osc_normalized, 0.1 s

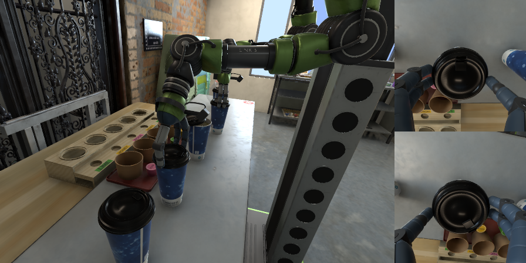R 276 -174 162, 0 0 -100, -24 97 0, 88, tips 0 -52 144, 12 53 146, -12 53 146. L 323 335 166, 1 1 -100, 10 99 1, 86, tips 0 51 145, 12 -52 146, -12 -51 146. Base. Camera 165 746 438, 20 -88 -43, -96 -26 7

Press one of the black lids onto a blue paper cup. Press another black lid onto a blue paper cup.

[-0.003, -0.001, 0.001, 0.000, 0.000, 0.000, -0.16, 0.000, 0.000, 0.000, 0.000, 0.000, 0.000, 0.000, 0.000, 0.000, 0.000, 0.000, 0.000, 0.000, 0.000, 0.000, -0.03, 0.000, 0.000, 0.000, 0.000, 0.000, 0.000, 0.000, 0.000, 0.000, 0.000, 0.000, 0.000]
